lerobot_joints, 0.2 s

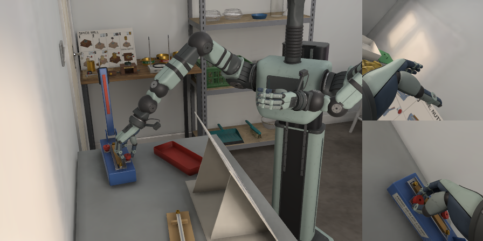R joints 131 8 -22 89 -3 -6 15, 594 -414 80, 1 -1 -100, 86 -51 1, 18, tips 14 23 104, 20 54 105, 5 53 104, -8 34 52. L joints 142 34 20 137 -60 50 -1, 484 49 356, 37 -91 17, -92 -39 -10, 81, tips 13 10 103, 18 -89 104, 3 -89 105, -11 -90 102. Torso joints 666. Base. Camera 1606 510 755, -77 -52 -37, -54 84 -4
{"right_j1.pos": 131.2, "right_j2.pos": 7.9, "right_j3.pos": -22.3, "right_j4.pos": 89.0, "right_j5.pos": -3.3, "right_j6.pos": -5.7, "right_j7.pos": 15.1, "right_grip.pos": 22, "right_thumb_x.pos": 13.8, "right_thumb_y.pos": 23.1, "right_thumb_z.pos": 104.1, "right_index_x.pos": 20.1, "right_index_y.pos": 54.4, "right_index_z.pos": 104.6, "right_middle_x.pos": 4.5, "right_middle_y.pos": 52.7, "right_middle_z.pos": 104.2, "right_ring_x.pos": -8.5, "right_ring_y.pos": 33.7, "right_ring_z.pos": 51.6, "left_j1.pos": 142.5, "left_j2.pos": 33.8, "left_j3.pos": 19.8, "left_j4.pos": 137.3, "left_j5.pos": -60.1, "left_j6.pos": 50.2, "left_j7.pos": -0.5, "left_grip.pos": 100, "left_thumb_x.pos": 12.6, "left_thumb_y.pos": 10.3, "left_thumb_z.pos": 103.3, "left_index_x.pos": 17.8, "left_index_y.pos": -89.0, "left_index_z.pos": 104.3, "left_middle_x.pos": 3.3, "left_middle_y.pos": -89.5, "left_middle_z.pos": 105.3, "left_ring_x.pos": -10.6, "left_ring_y.pos": -90.1, "left_ring_z.pos": 102.1, "t1.pos": 666.3, "forward.pos": 0.0, "left.pos": 0.0, "turn_left.pos": 0.0}

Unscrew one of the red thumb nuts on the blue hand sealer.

{"right_j1.pos": 130.0, "right_j2.pos": 16.3, "right_j3.pos": -26.4, "right_j4.pos": 83.5, "right_j5.pos": -24.1, "right_j6.pos": -7.7, "right_j7.pos": -11.5, "right_grip.pos": 4, "right_thumb_x.pos": 13.8, "right_thumb_y.pos": 41.1, "right_thumb_z.pos": 98.0, "right_index_x.pos": 18.1, "right_index_y.pos": 45.4, "right_index_z.pos": 101.5, "right_middle_x.pos": 4.4, "right_middle_y.pos": 44.2, "right_middle_z.pos": 101.2, "right_ring_x.pos": -8.5, "right_ring_y.pos": 33.8, "right_ring_z.pos": 50.0, "left_j1.pos": 142.4, "left_j2.pos": 33.6, "left_j3.pos": 19.7, "left_j4.pos": 137.0, "left_j5.pos": -59.8, "left_j6.pos": 50.2, "left_j7.pos": 0.0, "left_grip.pos": 100, "left_thumb_x.pos": 12.6, "left_thumb_y.pos": 10.3, "left_thumb_z.pos": 103.3, "left_index_x.pos": 17.8, "left_index_y.pos": -89.0, "left_index_z.pos": 104.3, "left_middle_x.pos": 3.3, "left_middle_y.pos": -89.5, "left_middle_z.pos": 105.3, "left_ring_x.pos": -10.6, "left_ring_y.pos": -90.1, "left_ring_z.pos": 102.1, "t1.pos": 666.1, "forward.pos": 0.0, "left.pos": 0.0, "turn_left.pos": 0.0}
